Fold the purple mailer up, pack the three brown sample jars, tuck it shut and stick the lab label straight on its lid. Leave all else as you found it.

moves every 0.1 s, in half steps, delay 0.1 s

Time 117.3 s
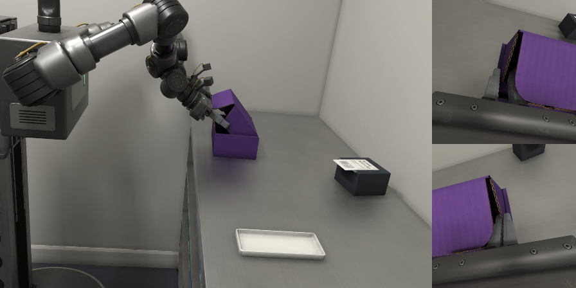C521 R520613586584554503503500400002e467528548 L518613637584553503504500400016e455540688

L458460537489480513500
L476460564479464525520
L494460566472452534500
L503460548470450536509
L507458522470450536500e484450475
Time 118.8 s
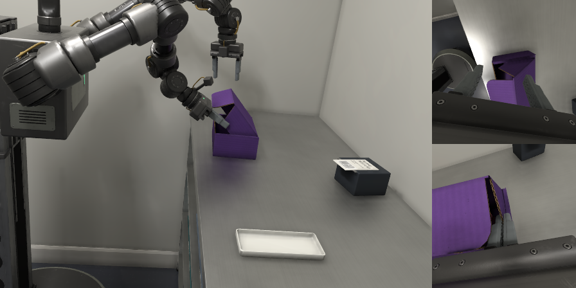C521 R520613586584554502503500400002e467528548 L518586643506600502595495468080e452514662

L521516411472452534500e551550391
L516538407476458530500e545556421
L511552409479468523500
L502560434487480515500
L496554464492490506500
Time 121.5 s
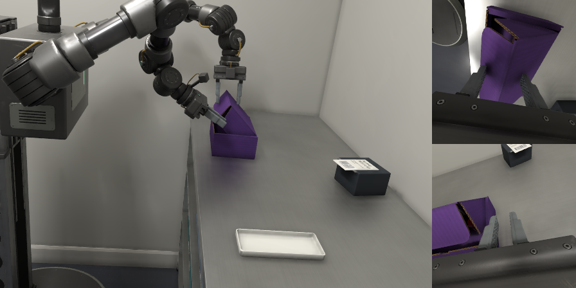C521 R518607570585553505503505400022e468520537 L521604620509597480600492502060e461530664

R607494475548506497500e551546357 L504520498502500462491
R616496493554506497500e555578350 L504520498500500466500
R618496497554506495500e546590361 L504518500500500470497
R620494495554506495500e531586384 L502518502500500474500
R620494497556506495500e521578413 L498520500501500478500
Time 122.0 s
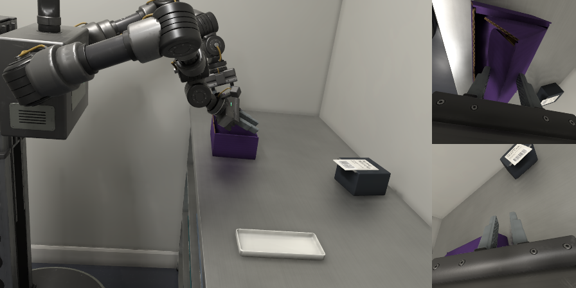C521 R544605565587545520498544410022e479532502 L521608619538590480592462503048e457533679

R618494499556506495500e516574441 L492522500
R616494501556504495500e516574463 L488524501500500500503
R618494499556504495500e517576483 L486526503499500510500
R618494499556504493500e518582501 L486524503501500520505
R618494499556504495500e521586523 L484522503506500540500
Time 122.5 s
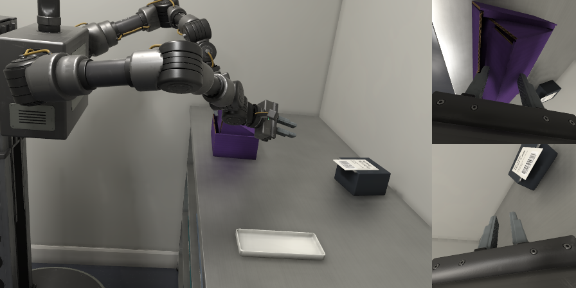C521 R574604563590529532496579439022e484551489 L519612619542588480590457503055e456535682

R616496501556504495503e518590539 L482522501512498557500
R614492489558506494500 L482522499516496559500
R596496470556506495500 L484524499517496551500
R556492438548504495500 L488522499514498539500
R515490415538504496500 L492518498510500531500
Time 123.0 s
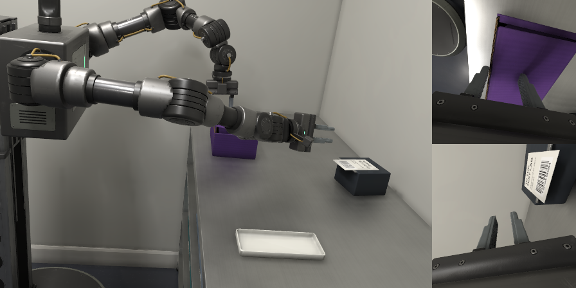C521 R600603558593509536498598481025e488572496 L515617619505599491600496502054e463534666

R488488403530502496500 L494514498505500524500
R481492413522502497500e486506427 L496512498503500518500
R489494447
R495498484504500500500
hold
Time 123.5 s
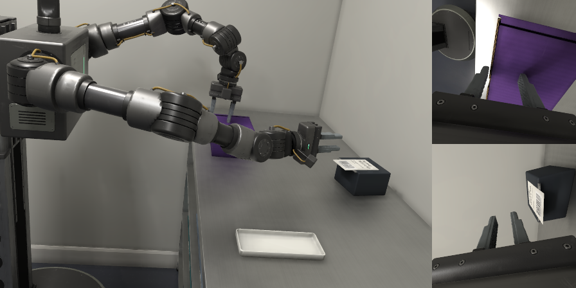C521 R598601539594500535500600500025e484577482 L515619619490599495599510503054e467537653

hold
hold
hold
hold
R500532502 L502482504500510500500
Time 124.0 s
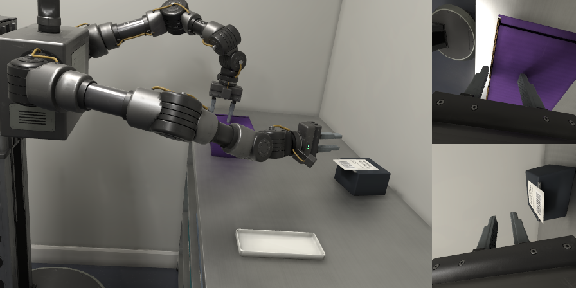C521 R598601539594500535500600500025e484577482 L515619619490599495599510502054e467537653

R500566502 L509464509502522498496
R498590502 L519456515504542494500
R502582502 L525466521504560492493
R516566507 L530474524503570490500
R537544516 L532478526505572488497
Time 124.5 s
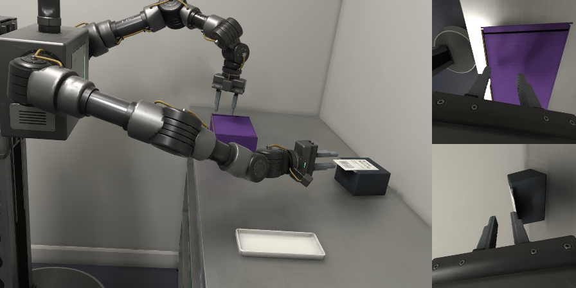C521 R599617540594500535500600500025e484588486 L519612622493600499596506471047e466531649

R547522521 L532480528505572488500
R545508521500502500475 L532478528505572488497e490484507
R527500510 L530478526505572488500e495492516
R510496503 L530478526505572488496e495496520
R498484496 L530480526505572488500e493498524
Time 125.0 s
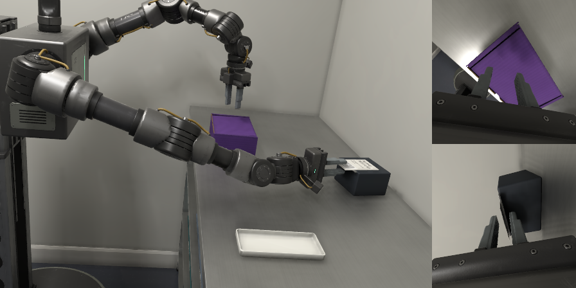C521 R607622544594500535500600500014e484600507 L526607629505600504562500421037e464527648

R494466496 L532478524505572488497e493498524
R486438495 L530478524505572488500e494498530
R476420493 L526478524503568488500e494498530
R472408494e503408422 L517486517502546492500e495498522
R474416496e498418436 Le496500508
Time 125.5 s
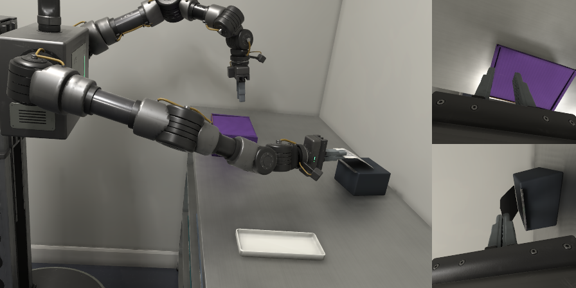C521 R604609542594500534500600500000e486589495 L534602635517599501507500400034e462526654

R484446497
R494478496
hold
hold
hold
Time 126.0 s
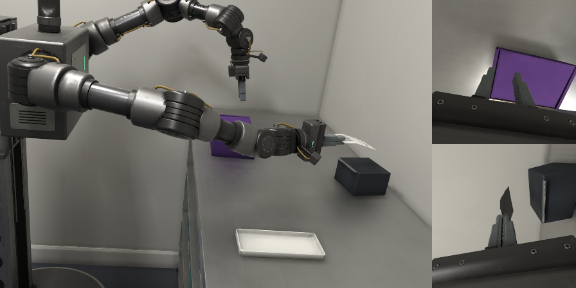C521 R602600542594500534500600500000e486578487 L534602635517599500504500400034e462526655

hold
Re504488508
hold
R492498506e502482504
R458502533500502500500e497478488
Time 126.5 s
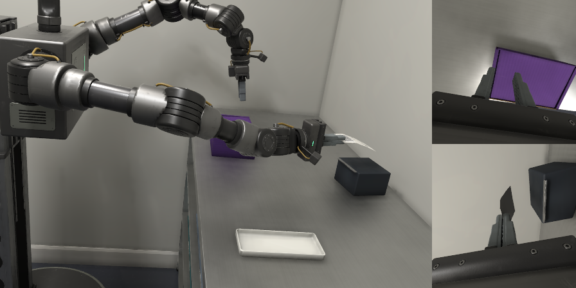C521 R602600542594500534500600500000e486576488 L534602635517599500504500400034e462526655

R423500559500504500500e497470480
R402500574500506500500e497470486
R402498576500506500500
R403498578500506500500
R403502580500506500500
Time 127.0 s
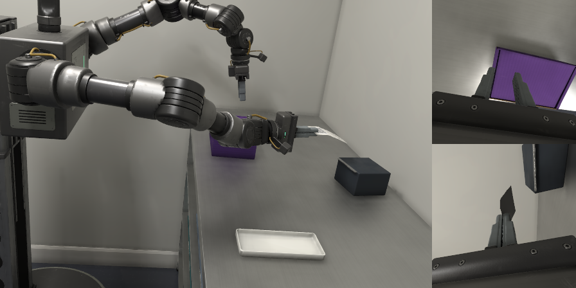C521 R583600557595500531500600500000e485570485 L534602635517599500504500400034e462526655

R403502578500506500500e508490534
R403500578500506500500
R403498578500506498500
R401500580500508498500
R403502580500508500500
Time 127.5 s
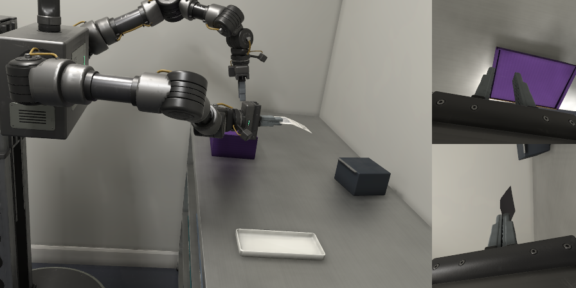C521 R559600576597500526500600500000e487568493 L534602635517599500504500400034e462526655

R403502578500506500500
R401500578500506500500
R401498578500506500500
R401500580500508500500e492502597
R403502578
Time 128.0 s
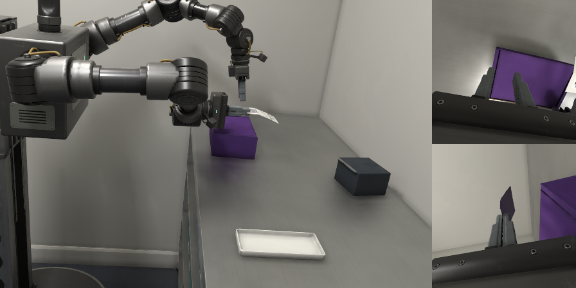C521 R535601595598500520500600500000e488564515 L534602635517599500504500400034e462526655

R402502576500506500500
R412500567500506500500
R443500544
hold
hold
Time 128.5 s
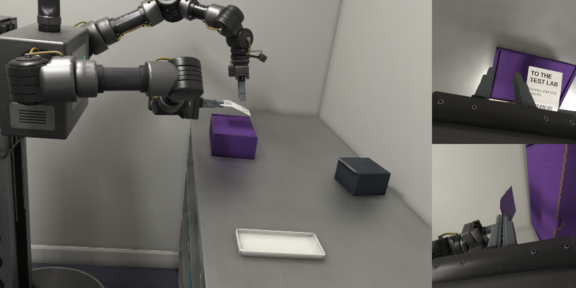C521 R516601610599500516500600500000e484567536 L534602636517599500504499400034e462526655

hold
hold
R500498502
R498504502
R500522502
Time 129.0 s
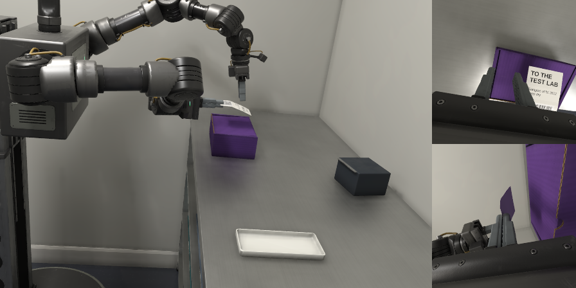C521 R516601610599500516500600500000e484567536 L534602635517599500504500400034e462526655

R502542504 L501502490
R504548504 L504514462
R504544502 L504528430
R504540500500502500500 L505536410
R506536500 L504542408
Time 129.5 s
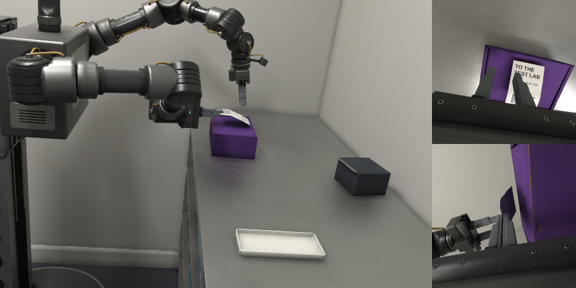C521 R517610611599500516500600500000e483571539 L535605627517599500504500400034e464528651

R504522500 L505556426
L503568452500502500500
L501560478
L500540492
L500518500500500498500
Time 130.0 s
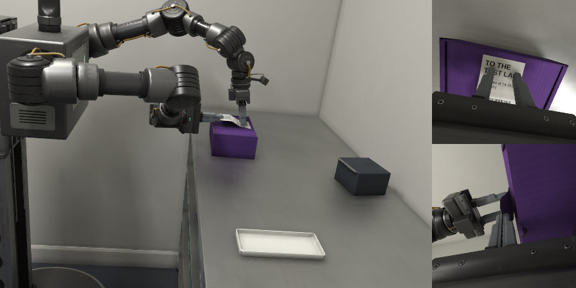C521 R517614611599500515500600500000e483574541 L535619613517599500503500400034e469537642

L500508500
hold
hold
R500500500500500500512
hold
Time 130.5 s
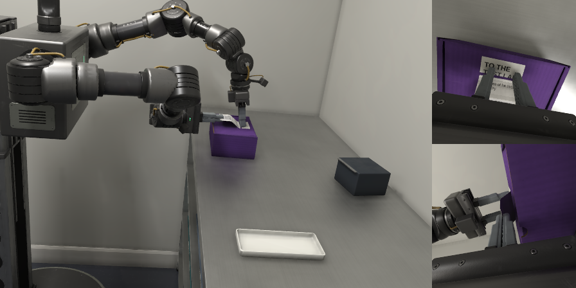C521 R517614611599500515500600500000e483574540 L535619613518598501503500400034e469537642

hold
hold
R496500498e500502496
R480500495e498500498
R459500490e500500500
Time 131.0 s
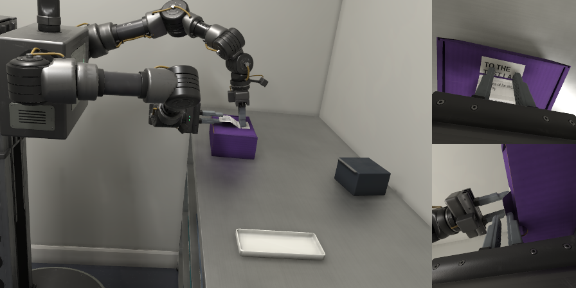C521 R516614611599500515500600500013e483574540 L535619613518598501503500400034e469538642

R445494479e502498496
R444488467500500500503e505492490 L500504500
R467476446e512476469 L498494500
R494468430500500500505 L490484501
R509462421 L466482500
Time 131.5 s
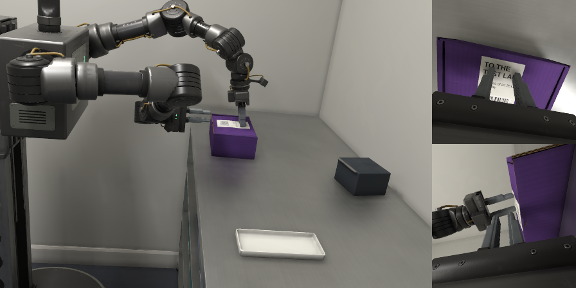C521 R506611603599500516500600500017e484572538 L535619613518598501503500400034e469537642

R511460421500500500503 L446490497
R509460423 L448506497
R510464431 L468516500
R507478455 L488520501
R505492480
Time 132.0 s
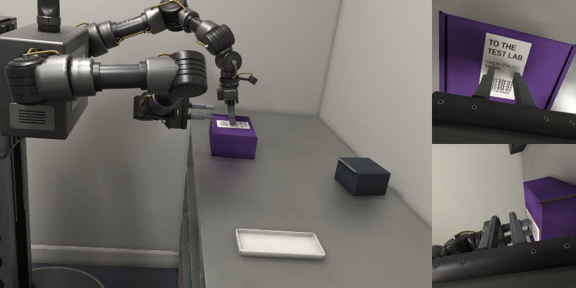C521 R508602585599500516500600500020e487561521 L526619613518598500503500400034e467534650

L498496500
L488484501
L464482498
L446492497
L450508497
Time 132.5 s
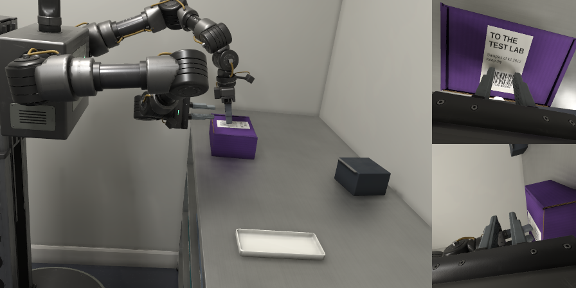C521 R508602583599500516500600500020e487560519 L520617613518598501503500400034e465532654

L470518500
L488520499
R502502500 L496514498
L500506498
hold
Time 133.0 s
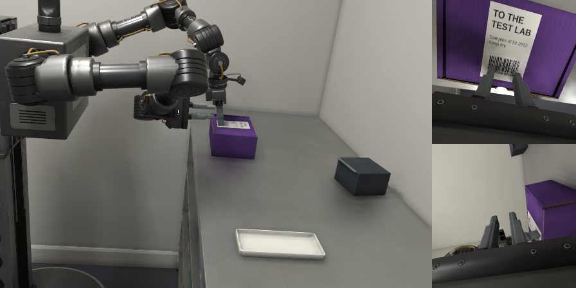C521 R508602584599500516500600500020e487560519 L516620613518598501503500400034e465532656

hold
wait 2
L499468510
L500434526e473454514
L499416554
L495430576
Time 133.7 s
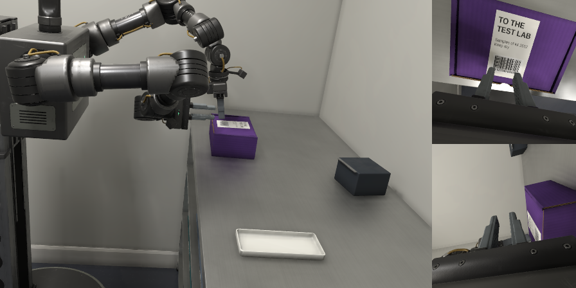C521 R509602583599501516499600500020e487560519 L516612616518598500503500400034e463529658

L494442593
L498448598
L498448596
L496446594
L494446593
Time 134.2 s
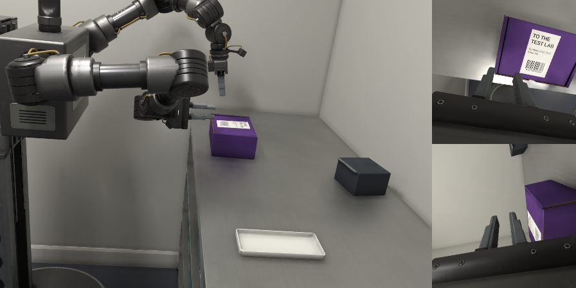C521 R508602584599500516500600500020e487560519 L515598638518598500503500400034e453521671

L495450588
L498468560
L499488524
hold
hold
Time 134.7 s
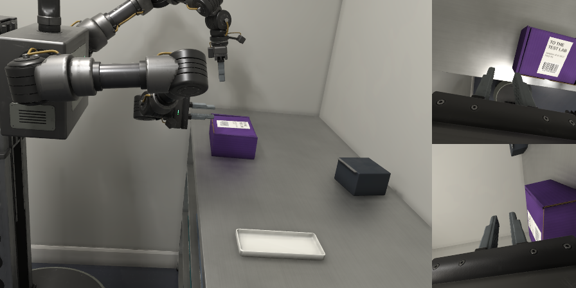C521 R508602584599500516500600500020e487560519 L514590653518598500503499400034e446517679

hold
hold
hold
hold
hold
hold
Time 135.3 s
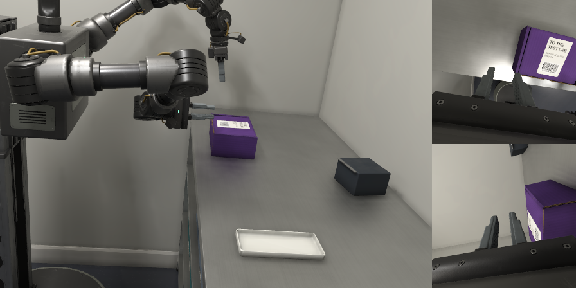C521 R508602584599500516500600500020e487560519 L515590653518598500503500400034e446517679

hold
hold
hold
hold
hold
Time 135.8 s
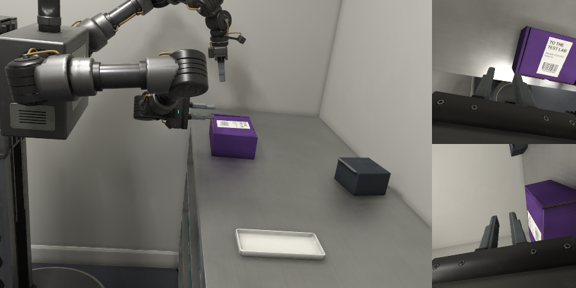C521 R508602584599500516500600500020e487560519 L515590653518598500503500400034e446517679

hold
hold
hold
hold
hold
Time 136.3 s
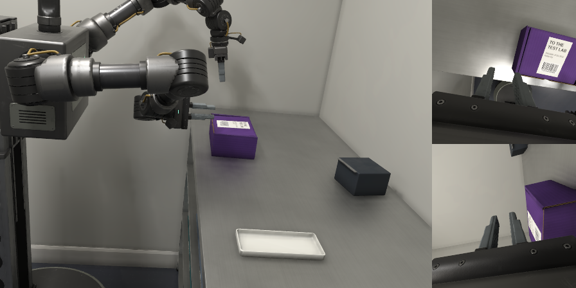C521 R508602583599500516500600500020e487560519 L515590652518598500503500400034e446517679

done
